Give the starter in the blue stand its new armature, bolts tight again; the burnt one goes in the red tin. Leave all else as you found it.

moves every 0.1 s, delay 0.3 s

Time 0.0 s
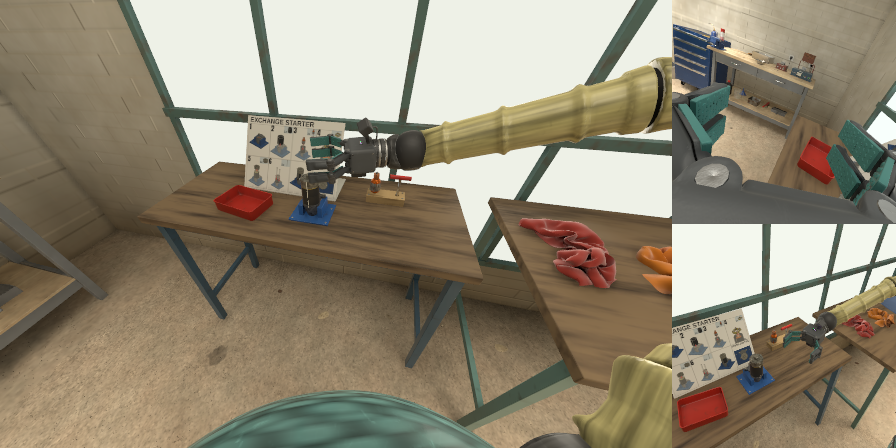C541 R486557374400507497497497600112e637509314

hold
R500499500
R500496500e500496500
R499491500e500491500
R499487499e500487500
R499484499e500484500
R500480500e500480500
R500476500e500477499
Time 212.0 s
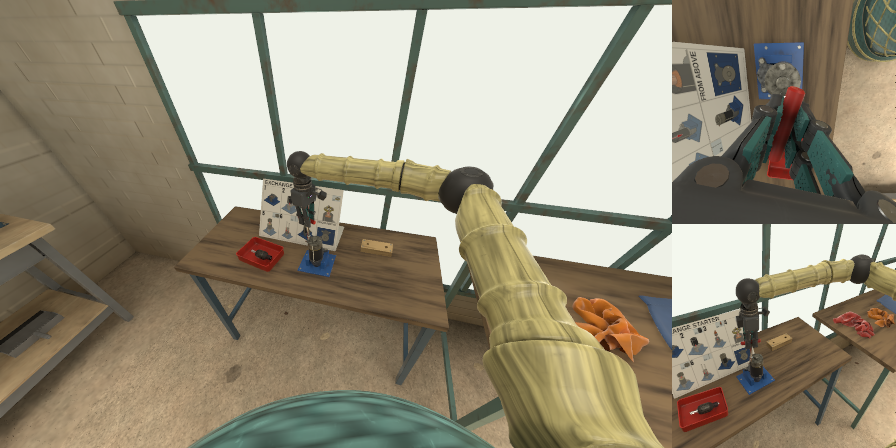C541 R472642421500600500441500419014e580577369

R499501501500550500500
R500501501500550501500e501500500
R500501500500550501500
R500501500500550500500e500500500
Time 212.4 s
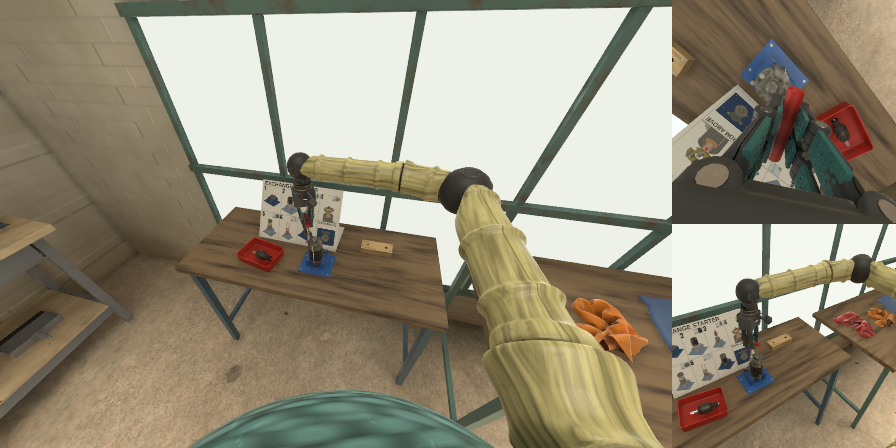C541 R472643421500600500402500482014e580577369

R500501500500550500500
R500501500500550500500e500499500
R500501500500550500500e500500500
R500501500500550500500e500500500
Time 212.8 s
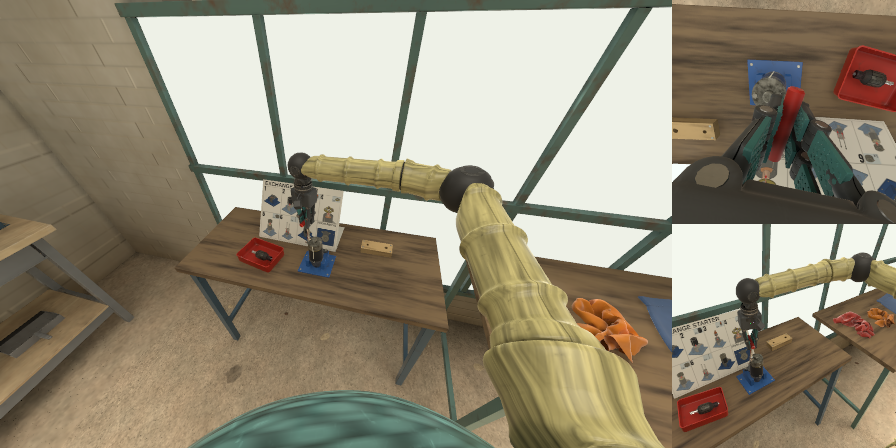C541 R472643422500600500416500554014e580576369

R500501500500550501500
R500499500500539501500e501498500
R500495500500517500500
R499492500499494500500
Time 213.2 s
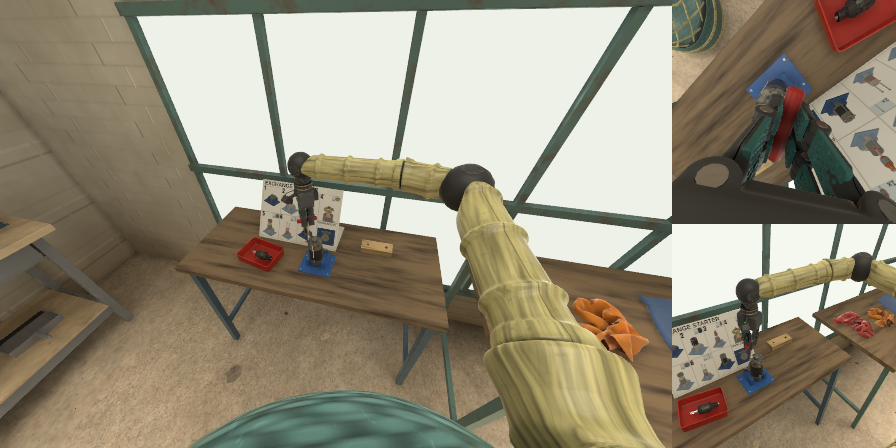C541 R472642422500600500476500597014e580575369

R499491500500476501500e501500500
R499494499500464501500e501503500
R500499499500455500500e500502500
R499500501500450500500e500503500
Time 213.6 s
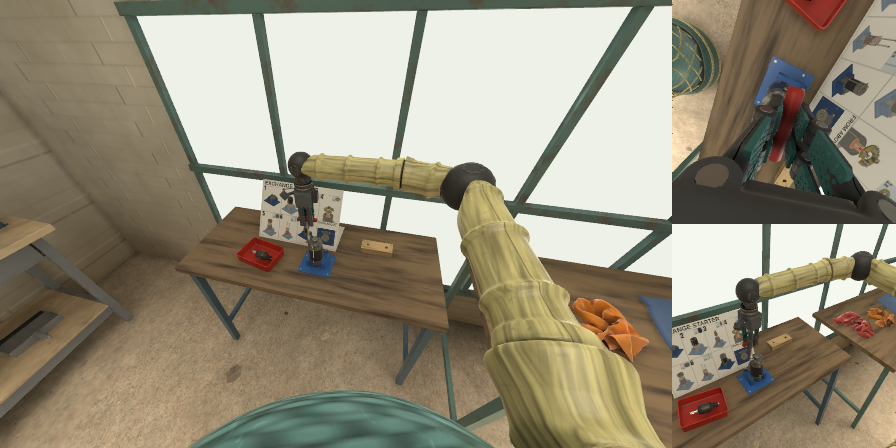C541 R472642421500600499504501600014e580573369

R499500500500448500500
R499500499500448500500e500503500
R499500499501449500500
R500500500500449500500e500503500
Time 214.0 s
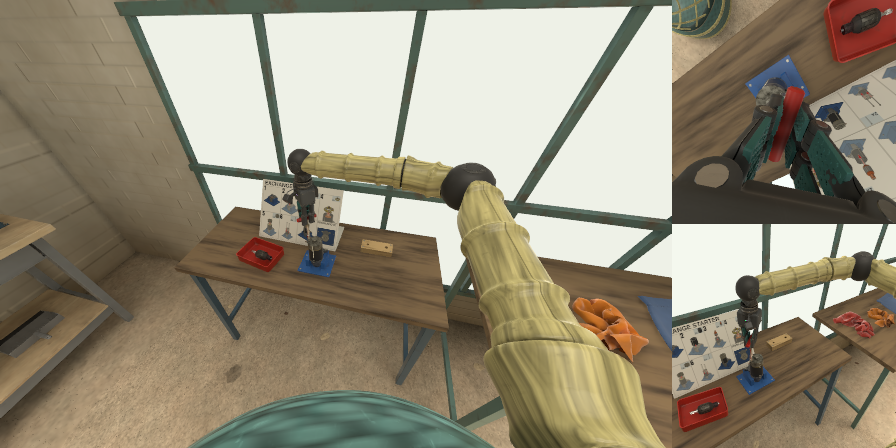C541 R472640422499600500444500583014e580574369

R500499500500448500500e500503500
R500500499500448500500e501505500
R500499499500448500500
R499499499500449500500e500502500
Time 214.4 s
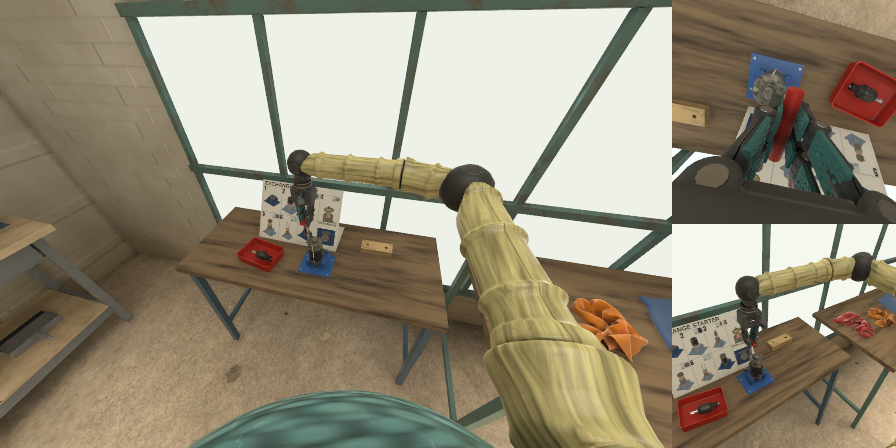C541 R472640422500600500402500519014e580575369

R499500498501449500500
R500500499501449500500e501503500
R501499499500448500500
R500500499500448500500e501504500
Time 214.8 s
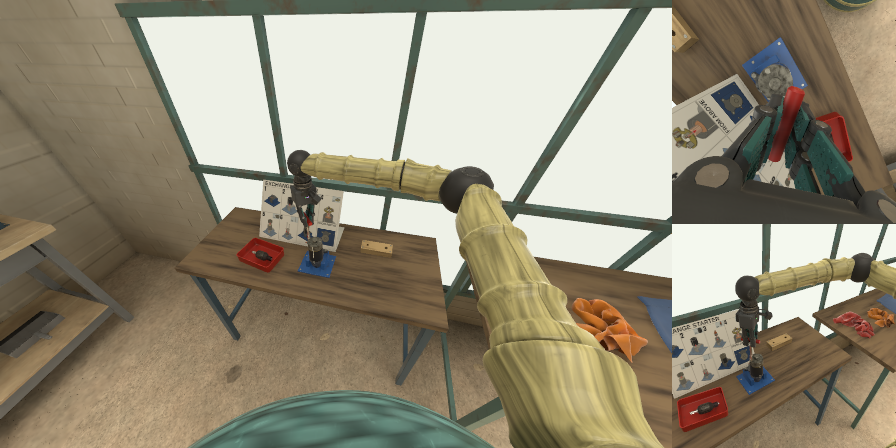C541 R472641421500600499417500445014e580577369

R500499500500448500500
R500501500500448500500e500502500
R500500499500449500500e500503500
R501500499500448500500e501505500
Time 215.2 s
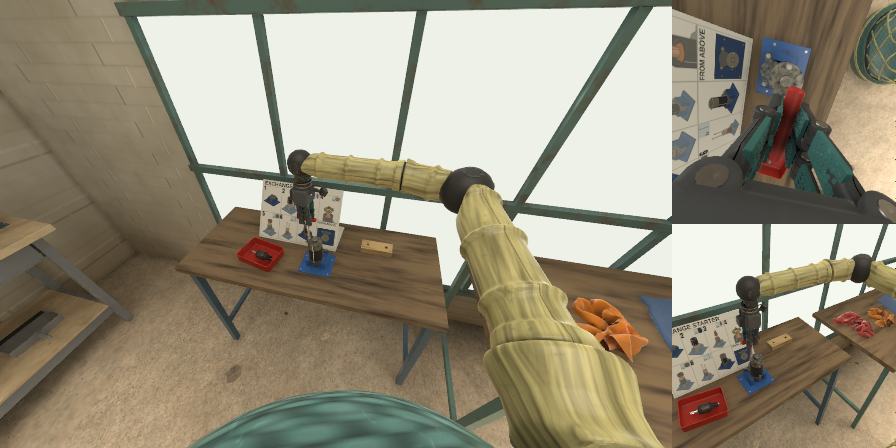C541 R472641421500600500479500402014e581578369

R501498500500448500500
R500500500500449500500e500500500
R500500500500449500500e500503500
R500500500500448500500e500503500
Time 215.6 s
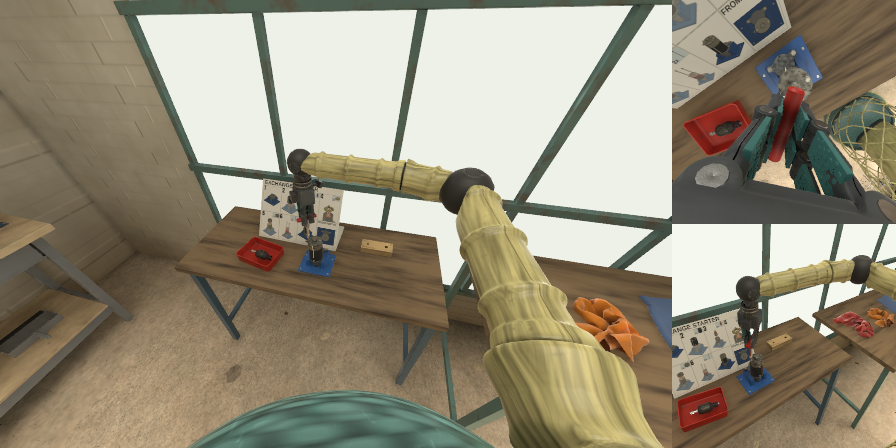C541 R472640421500600500554500416014e581578369

R501499501500448500500e501502500
R500499500500449500500e500501500
R499500500500449501500e500500500
R499502500500458500500e500504500
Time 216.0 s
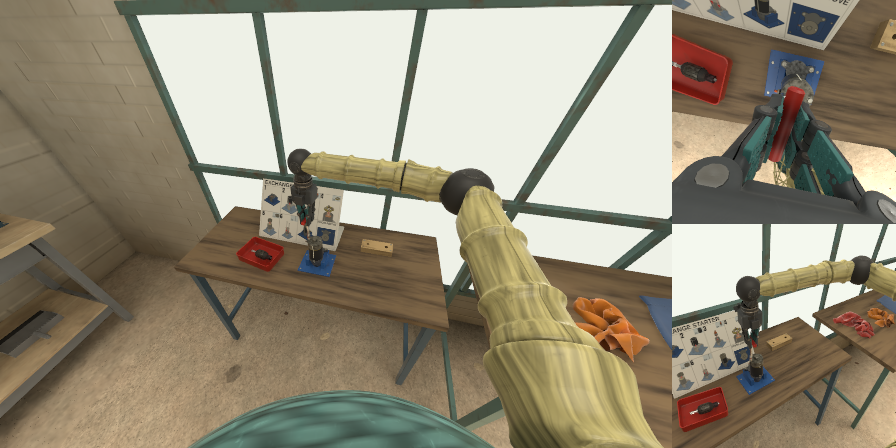C541 R473639421500600500598500478014e581577369

R500500501500479500500
R500505499500494500500
R500507499
R500504500
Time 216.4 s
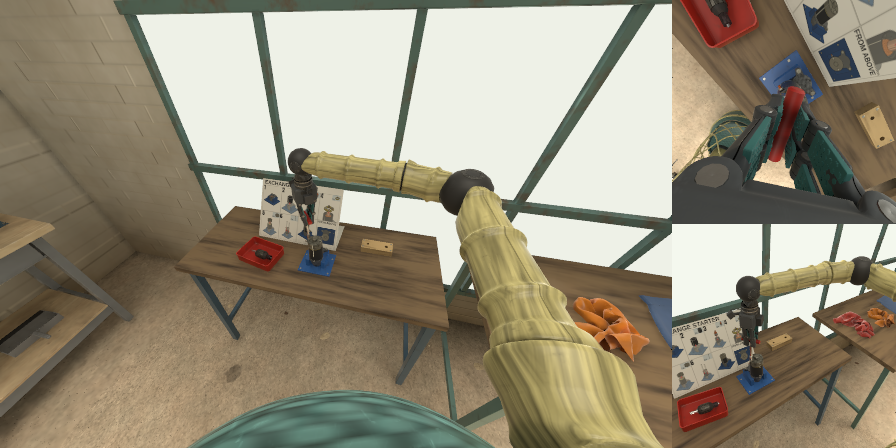C541 R473640421500600500588500548014e581579369

R500502500
hold
hold
R499501499500521500500e500502500
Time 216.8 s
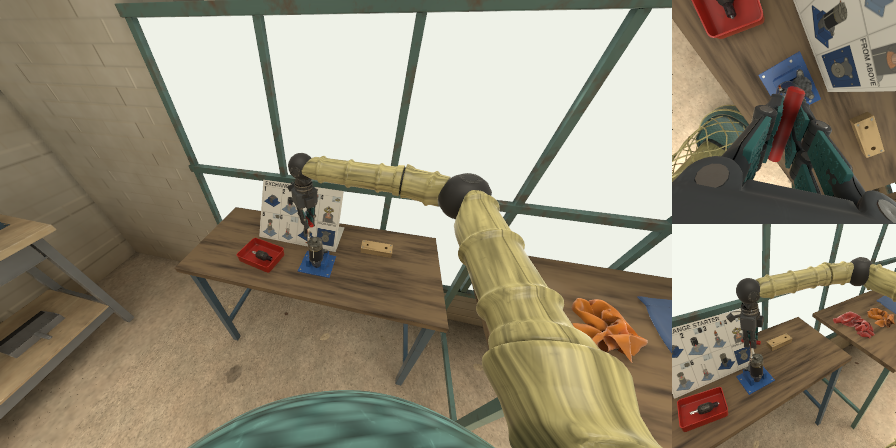C541 R473643421500600500585500553014e581581369

R499501499500542500500
R499500499500550500500e500500500
R499500499500551500500
R499500499500551501500e501501500
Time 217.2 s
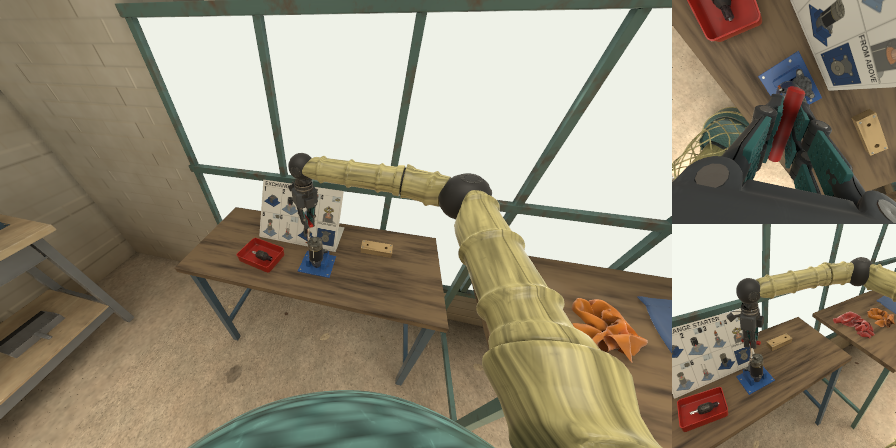C541 R473643421500600500591500542014e581581369

R499500499500551501500
R499500499500545501500e501502500
R499500499500532500500
R499500499500522500500
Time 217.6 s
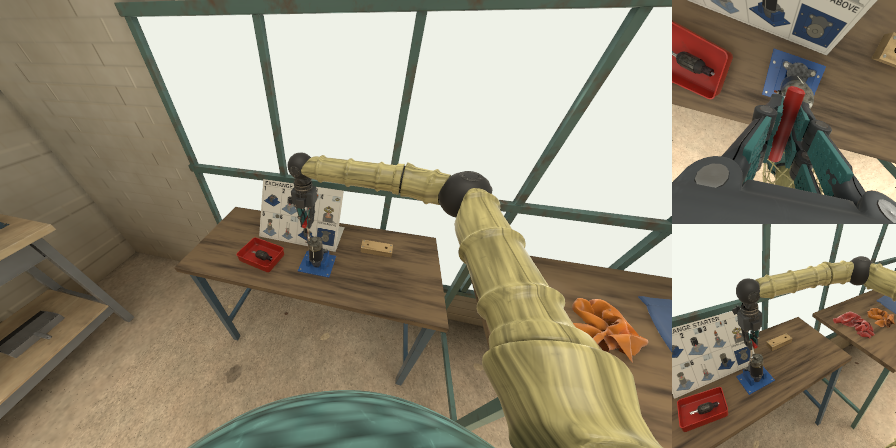C541 R472643421500600500595500470014e581580369

R499500499500519501500
R500499500500500500500e500499500
Re500502500
hold
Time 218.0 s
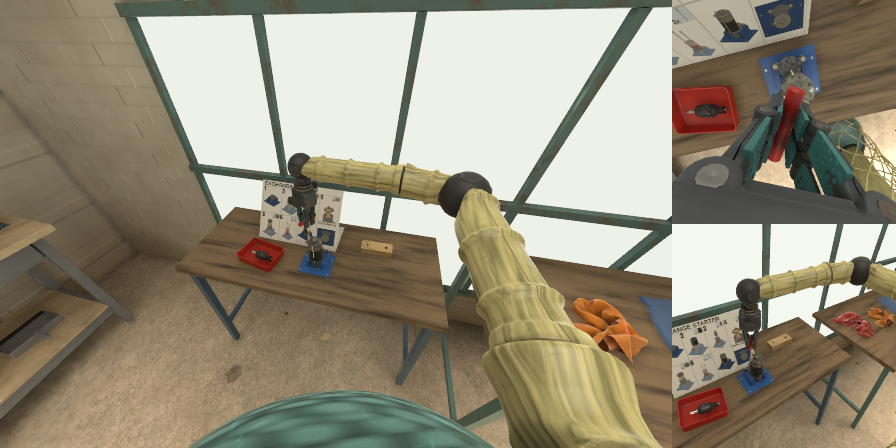C541 R472643421500600500570500428014e581579369

hold
hold
R499500499500499500500
R499499499500496500500
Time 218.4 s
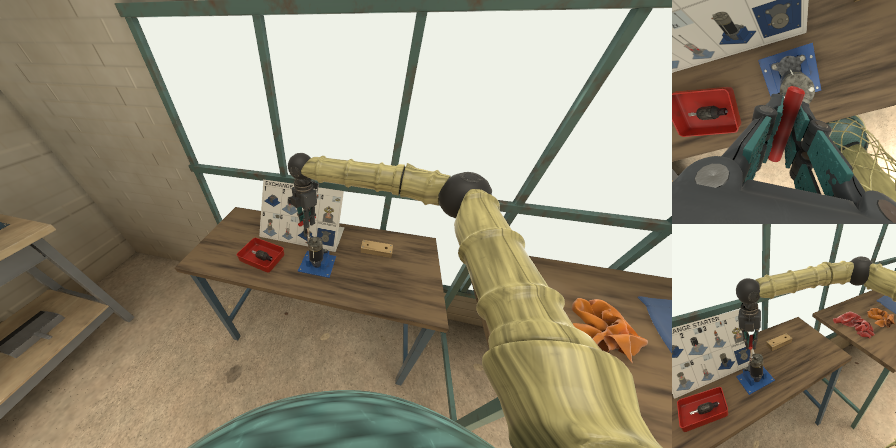C541 R472643421500600500569500428014e581580369

R500498499500493500500
R500495499500497500500
R500492499500504500500
R500489500499507500500
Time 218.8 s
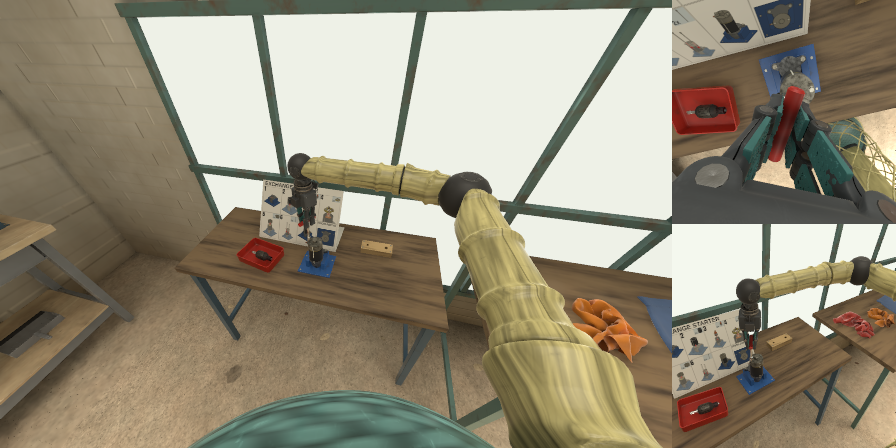C541 R472643421500600500572500431014e581580369

R500488500500508500500
R505488501500508500500e504495499
R513490503500509499500e509498498
R526494507500511497500e516496496
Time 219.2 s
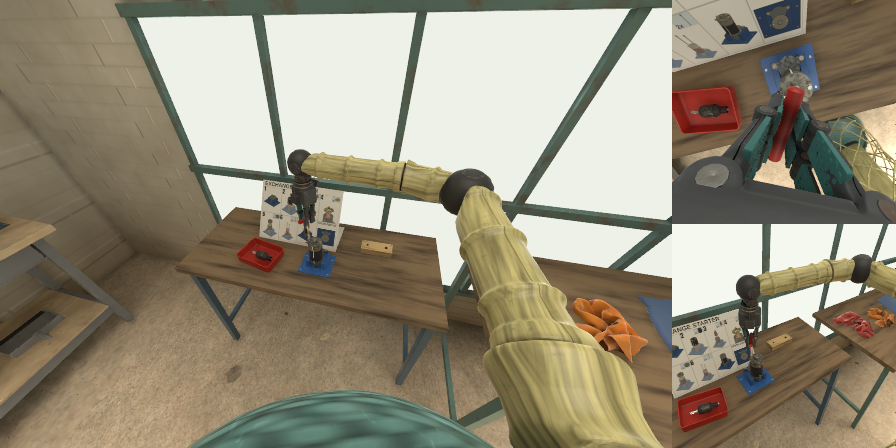C541 R472640421500600500569500427014e581578369

R537497511501512496500e521495495
R545500513501514495500e526497493
R548501513501514495500e525496493
R549502513501514495500e526497492
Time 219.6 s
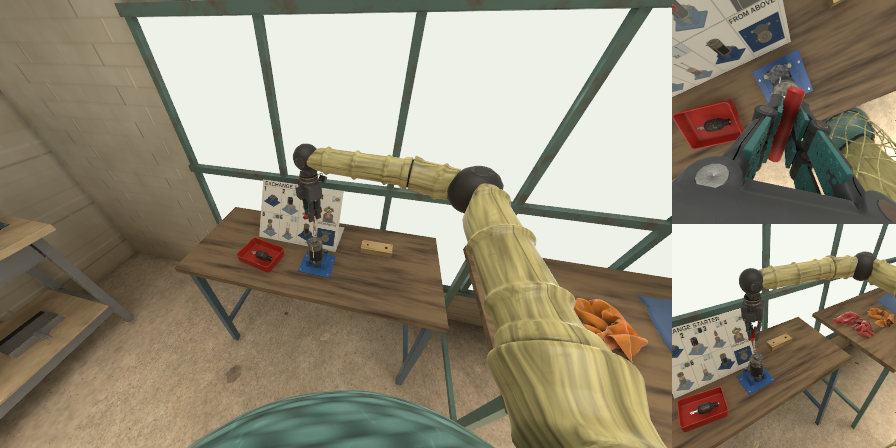C541 R481636423503600500557499418014e585576368

R549503513501514495500e526497491
R549504513501513495500e523499492
R549505513500513495500e521498492
R549505514500513495500e521497491
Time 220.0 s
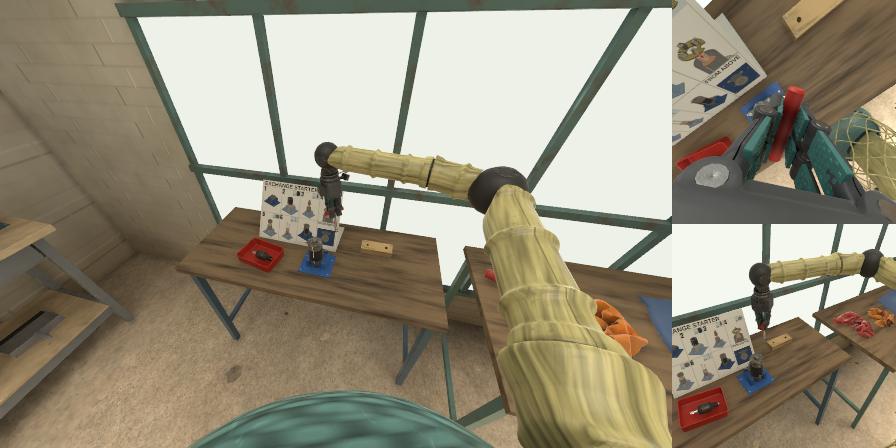C541 R501637429510600501538497407014e596575365

R548505513501513495500e519499492
R548506513501513495500e518501492
R547508513501513496500e518504492
R543517512501513495500e513506494
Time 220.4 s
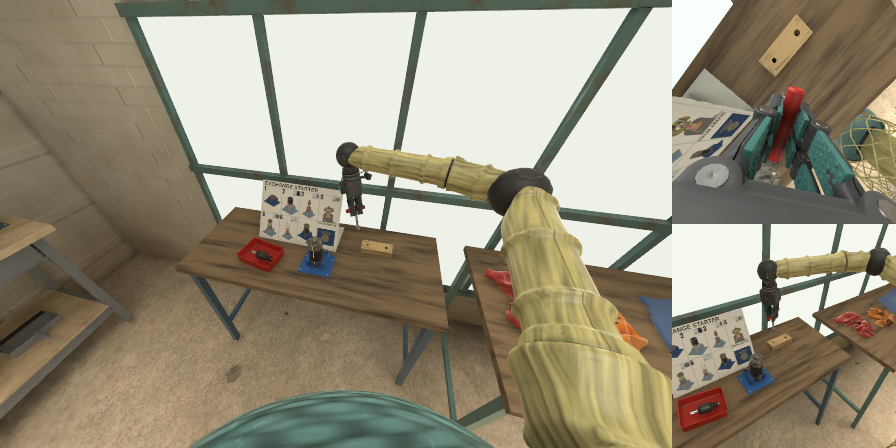C541 R523639436516599499519496402014e606573362

R539528510501514495500e509509496
R528539507501513495500e503516499
R518544505501511496500e499521502
R509546502501509496500e495522502
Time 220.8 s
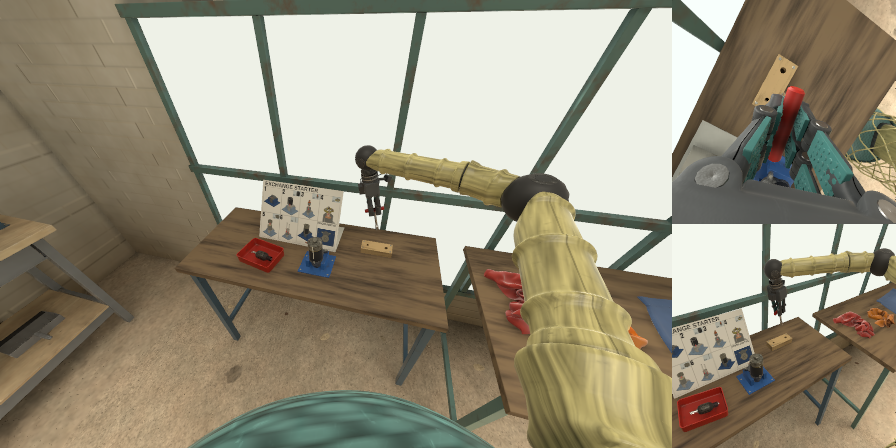C541 R543645442522597496498496400014e613575359

R504543501501508497500e493521503
R501532500501506498500
R501520500501504498500
R500508500
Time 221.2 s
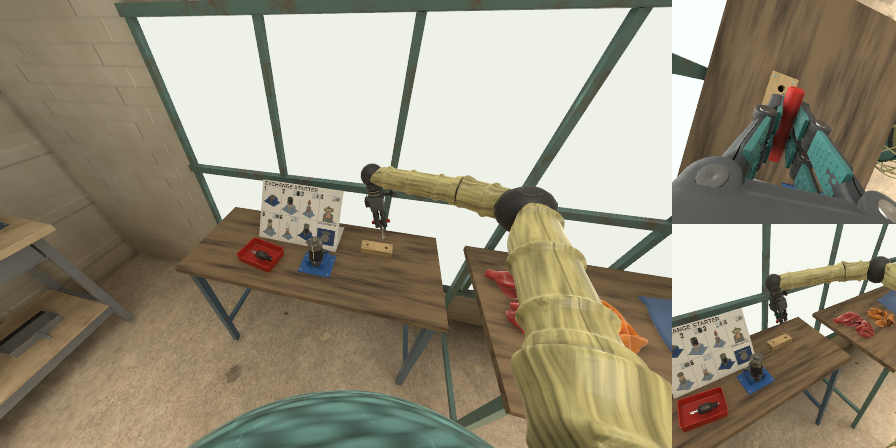C541 R550664443527596493481498402014e613583359

R499503499
hold
hold
R506503499
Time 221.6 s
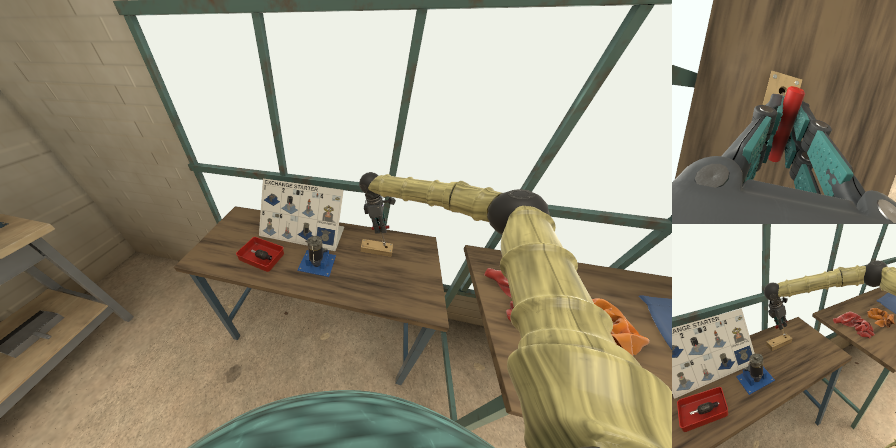C541 R551671444529595492476499403014e610586360

R512507499
R510508500500500501500
R503506500
R498503500
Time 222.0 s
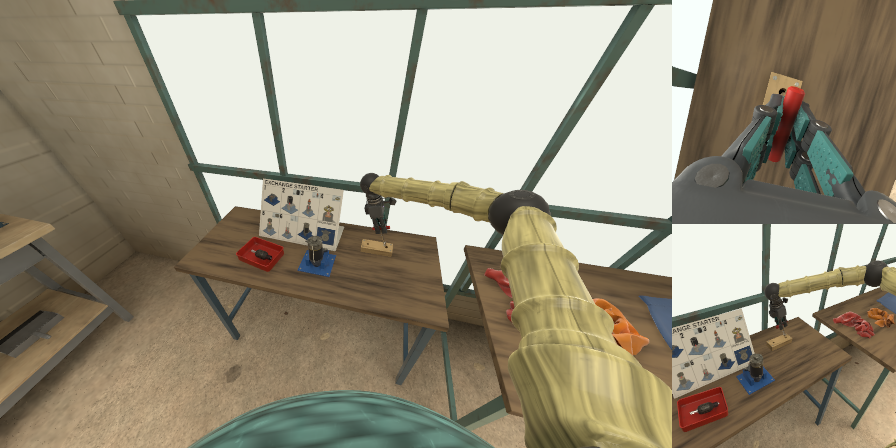C541 R553672444529595492477499403014e611586360

R496501500
R496500500
hold
R500500500501500503500
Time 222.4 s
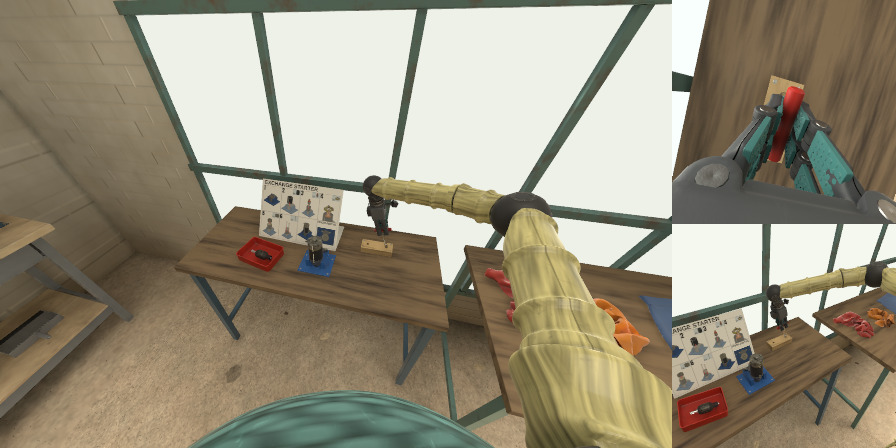C541 R554675444528596492477499403014e612587359

R503500499501500506500
R506500498502500508500
R506501498502500508500e519506490
R504500499
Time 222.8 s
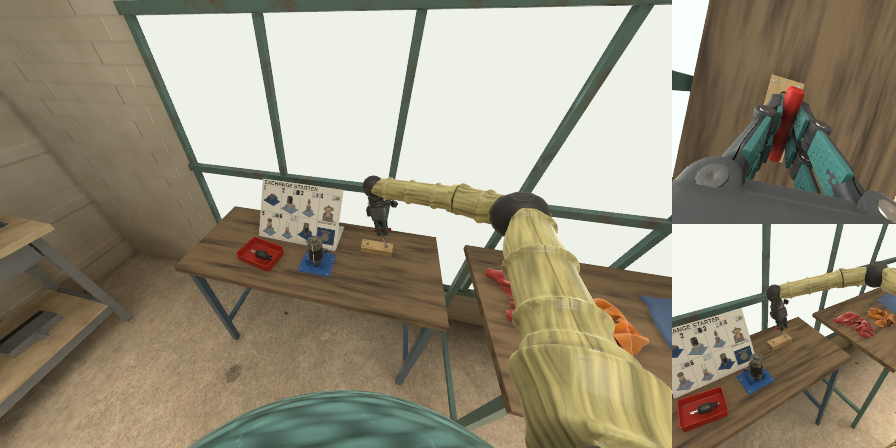C541 R554675444527596493477499403014e612587359

hold
hold
R499499499
hold
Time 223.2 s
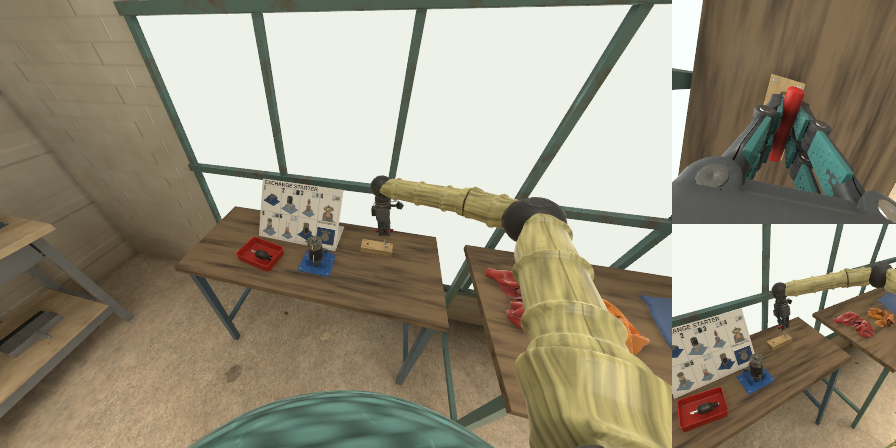C541 R556675443518598494477499403014e618589356

R502500499501500503500
R504501499501500504500
R505500498501500504500
R504500498501500504500
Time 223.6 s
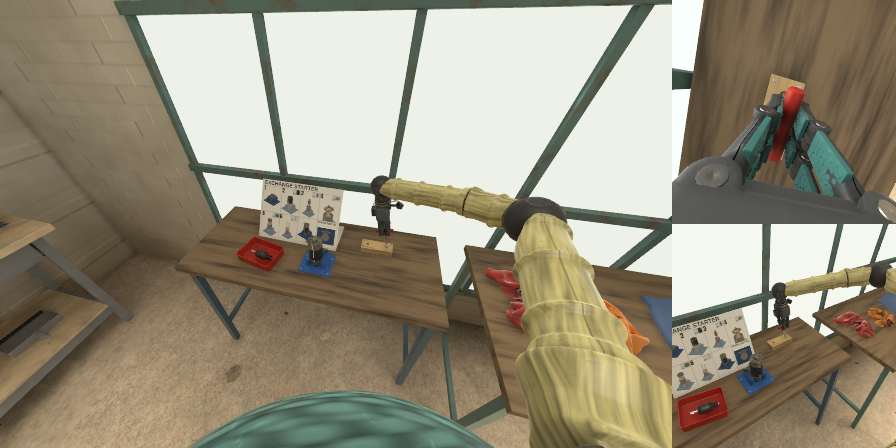C541 R556675443518598495477499403014e619589356

R504501498501500504500
R504502498500500503500
R503503499500500502500
R502505499500500501500
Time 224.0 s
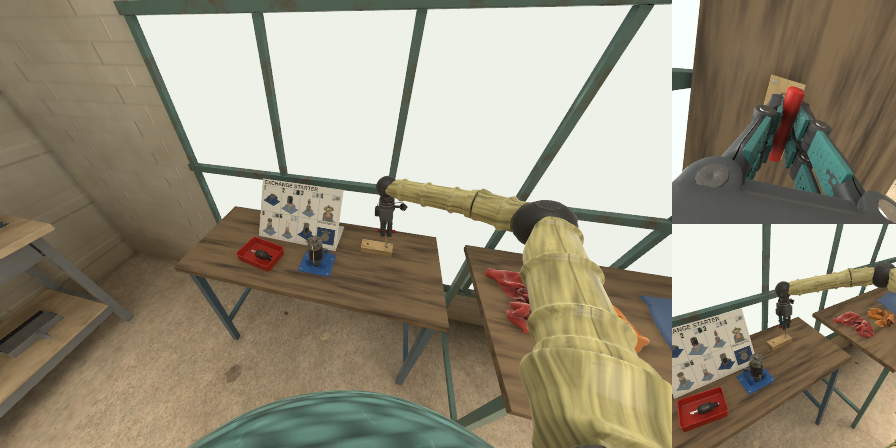C541 R558676443512599496477499403014e623589353

R502505499500500501500
R502504499501500503500
R503504499501500504500
R503503498501500504500
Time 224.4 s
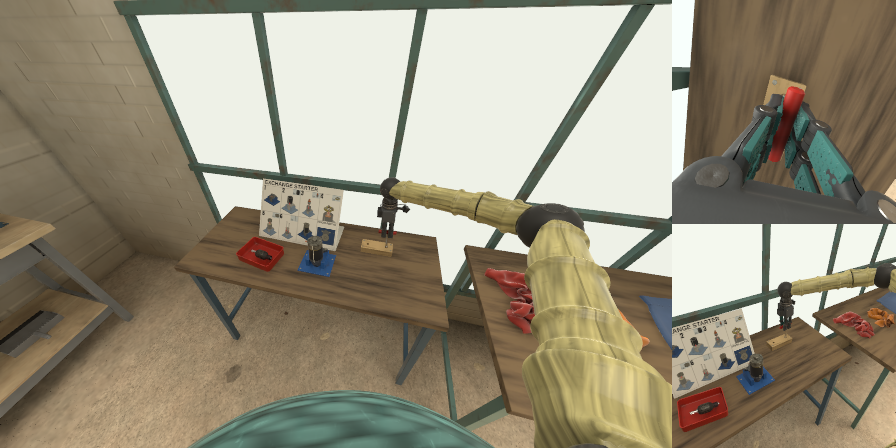C541 R560677443507600497477499403014e626590351

R502504499e505507496
R501505499500500502500
R501505499500500502500
hold
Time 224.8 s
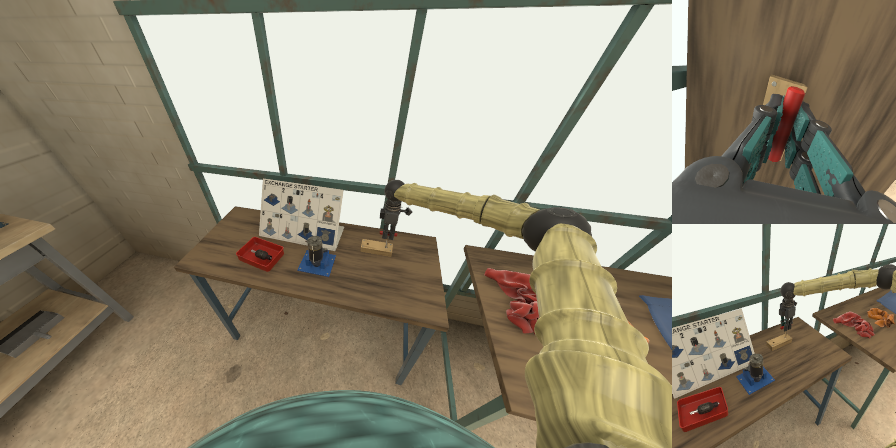C541 R561679442502600499477499403014e629592349

R500500500
hold
hold
R499500499501500500526
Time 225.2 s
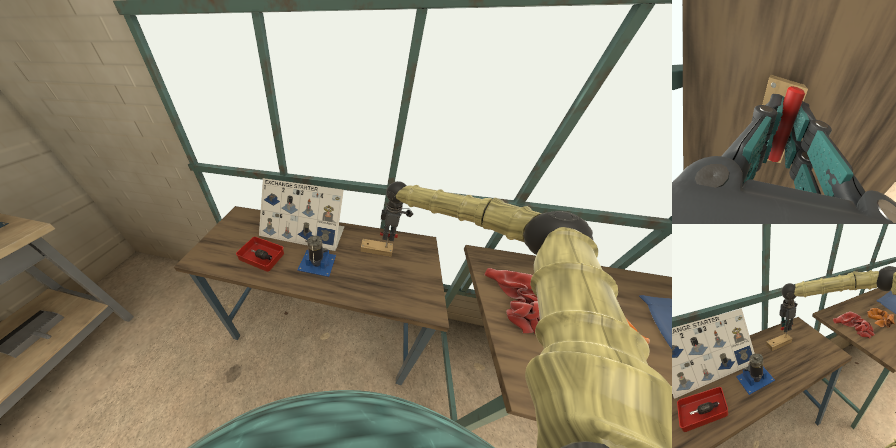C541 R562681442499600499477498403014e630594348

hold
hold
hold
R499499500
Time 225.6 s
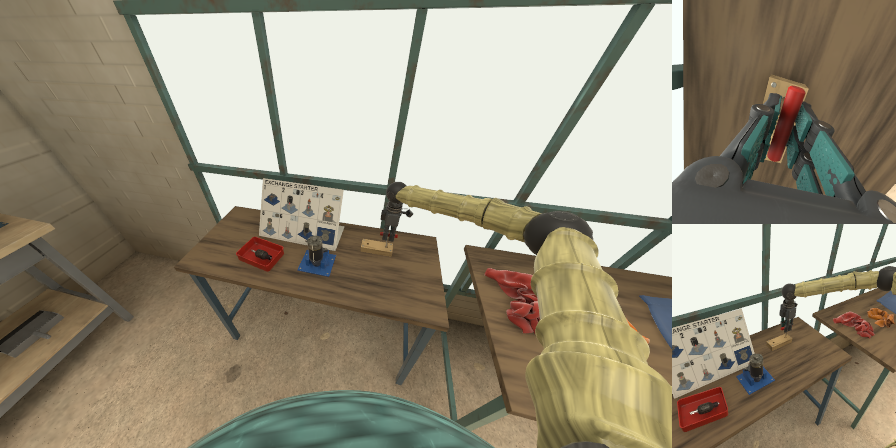C541 R562681442500600499477499403028e630594348

R500491500
R500481500500500500540
R499469497501500500540e507488496
R499460492503500500540e514483491
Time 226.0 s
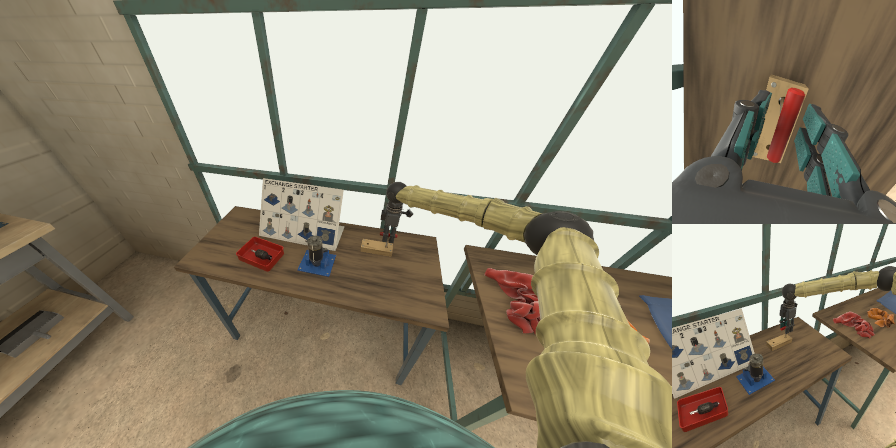C541 R562681442500600499477499403040e631594348

R499461483508500499540e524482483
R499469473513500499532e532486475
R499475466516500500500e537488468
R499476464518500500500
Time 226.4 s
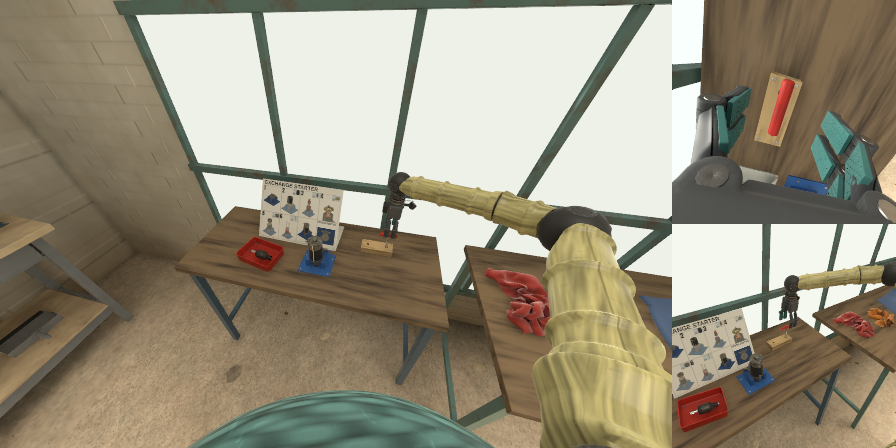C541 R562666440500600503477503403087e634588346

R498479464517500500500e533494468
R497481467516500500500e528498471
R498484475512500500500e520499478
R499489483508500500500e513498485
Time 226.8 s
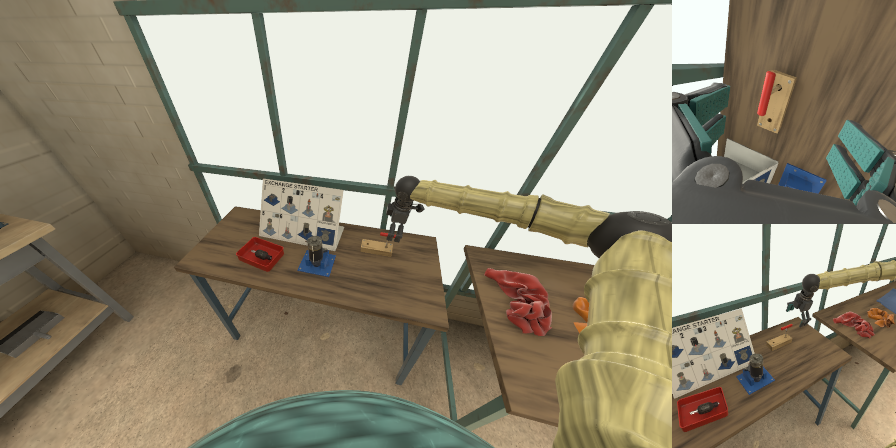C541 R561656426501596528477528407112e649582334

R499495492504500500500e506500493
R499498498e502500498
Re500500501
hold
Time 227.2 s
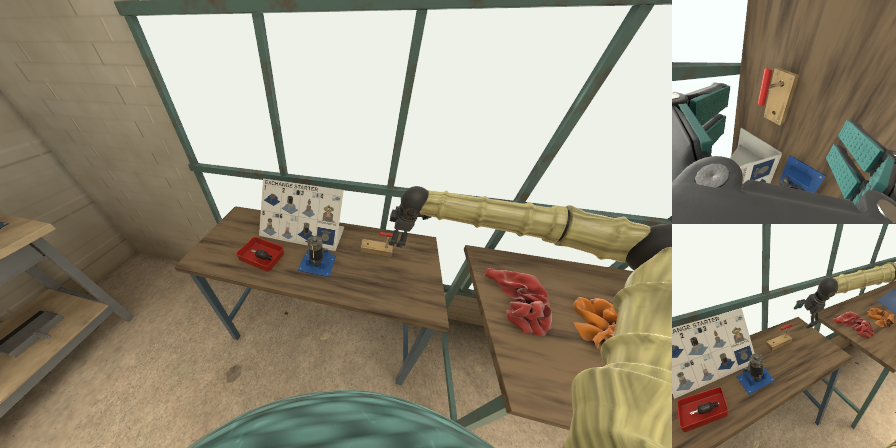C541 R561650416500590544477543413112e659582323

hold
hold
hold
hold
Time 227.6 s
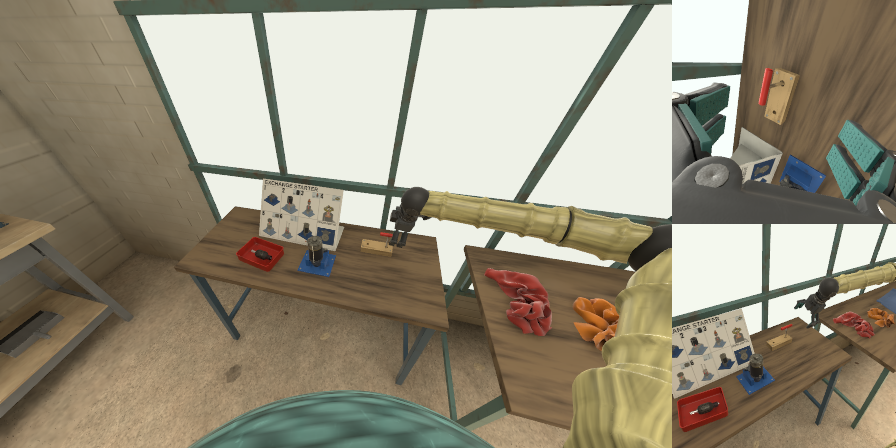C541 R561650416500590544477543413112e659582323

hold
hold
hold
hold
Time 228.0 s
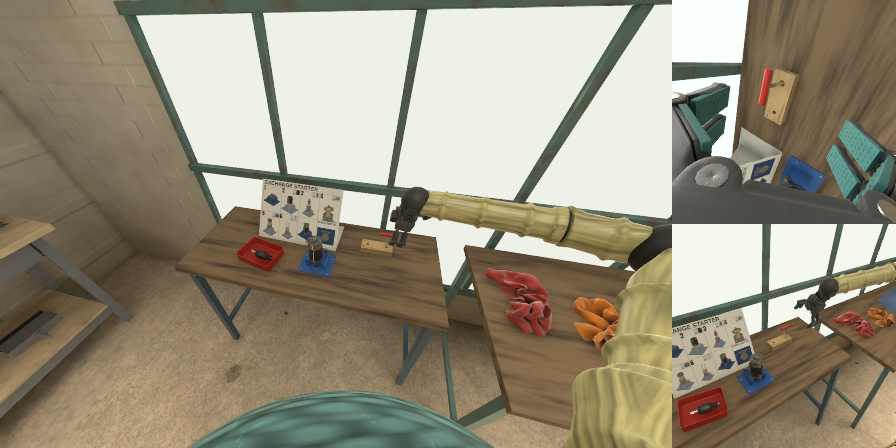C541 R561650416500590544477543413112e659581323

hold
hold
hold
hold
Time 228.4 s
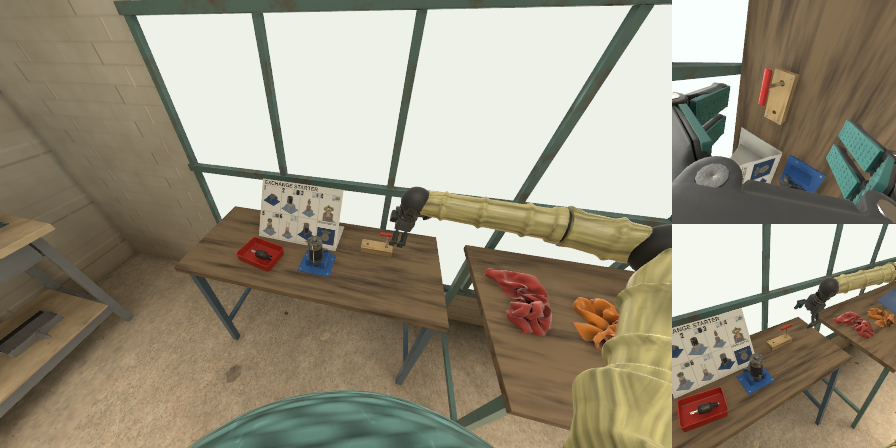C541 R561650416500590544477543413112e659582323

hold
hold
hold
hold
